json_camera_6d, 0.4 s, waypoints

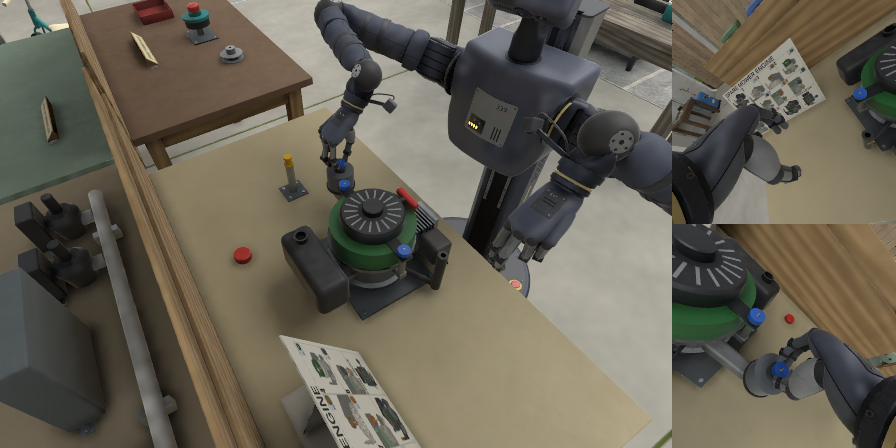R 11 -166 1056, 4 65 76, -77 51 -39, 19, tips 14 30 124, 24 63 126, 6 64 125, -10 40 59, -21 40 53. L 302 44 688, 5 64 77, 79 -49 36, 63, tips 15 -8 124, 24 -85 125, 6 -85 125, -10 -40 66, -21 -39 60. Base. Camera 1639, -4 -65 -76
{"right": {"position": [0.011, -0.166, 1.056], "rotation": [0.636, 0.571, -0.520, -0.771, 0.507, -0.385], "gripper": 0.019, "thumb": [0.014, 0.030, 0.124], "index": [0.024, 0.063, 0.126], "middle": [0.006, 0.064, 0.125], "ring": [-0.010, 0.040, 0.059], "little": [-0.021, 0.040, 0.053]}, "left": {"position": [0.302, 0.044, 0.688], "rotation": [-0.609, -0.589, 0.531, 0.792, -0.491, 0.363], "gripper": 0.063, "thumb": [0.015, -0.008, 0.124], "index": [0.024, -0.085, 0.125], "middle": [0.006, -0.085, 0.125], "ring": [-0.010, -0.040, 0.066], "little": [-0.021, -0.039, 0.060]}, "base": [0.000, 0.000, 0.000]}

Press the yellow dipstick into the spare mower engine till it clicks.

{"right": {"position": [0.011, -0.165, 1.055], "rotation": [0.460, 0.663, -0.590, -0.887, 0.376, -0.268], "gripper": 0.003, "thumb": [0.019, 0.060, 0.112], "index": [0.021, 0.047, 0.119], "middle": [0.006, 0.050, 0.119], "ring": [-0.011, 0.042, 0.057], "little": [-0.021, 0.041, 0.052]}, "left": {"position": [0.302, 0.044, 0.688], "rotation": [-0.609, -0.588, 0.531, 0.792, -0.491, 0.363], "gripper": 0.063, "thumb": [0.015, -0.008, 0.124], "index": [0.024, -0.086, 0.125], "middle": [0.006, -0.086, 0.125], "ring": [-0.010, -0.040, 0.066], "little": [-0.021, -0.039, 0.059]}, "base": [0.000, 0.000, 0.000]}
